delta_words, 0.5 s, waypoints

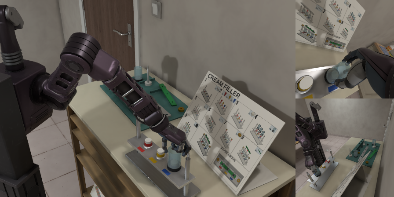R 85 703 815, 0 100 0, 99 1 -16, 47, tips 12 9 104, 20 69 106, 5 69 105, -8 34 53, -19 34 47. Base. Camera 862, 0 52 85, 100 1 0

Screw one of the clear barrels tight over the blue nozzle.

R right 1 up 1 near 1 ccw 70 close 1i500500500m499500500r500499502l501499503 B500500500
